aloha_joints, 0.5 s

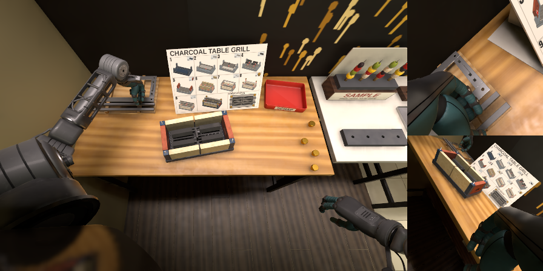R joints 34 50 -43 98 86 -68 -52, 499 -207 193, 1 0 -100, 18 98 0, 20, tips 15 29 124, 24 65 125, 6 64 125, -10 40 66. L joints -20 37 34 93 38 -83 16, 310 616 94, -33 -27 -91, -69 -58 42, 23, tips 15 -28 124, 24 -66 125, 7 -66 125, -10 -40 66. Torso joints 724. Base. Head 48 66. Camera 200 44 825, 27 30 -91, 75 -67 0
[-0.349, 0.641, 0.590, 1.627, 0.662, -1.441, 0.274, 0.24, 0.015, -0.028, 0.124, 0.024, -0.066, 0.125, 0.007, -0.066, 0.125, -0.010, -0.040, 0.066, 0.597, 0.870, -0.749, 1.715, 1.500, -1.193, -0.900, 0.21, 0.015, 0.029, 0.124, 0.024, 0.065, 0.125, 0.006, 0.064, 0.125, -0.010, 0.040, 0.066, 0.724, 0.000, 0.000, 0.000, 0.841, 1.154]

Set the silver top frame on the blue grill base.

[-0.144, 0.803, 0.566, 1.074, 0.739, -1.387, 0.098, 0.24, 0.015, -0.028, 0.124, 0.024, -0.066, 0.126, 0.007, -0.067, 0.125, -0.010, -0.041, 0.066, 0.597, 0.870, -0.749, 1.715, 1.500, -1.193, -0.900, 0.21, 0.016, 0.029, 0.125, 0.024, 0.065, 0.125, 0.005, 0.064, 0.125, -0.010, 0.040, 0.066, 0.724, 0.000, 0.000, 0.000, 0.840, 1.154]
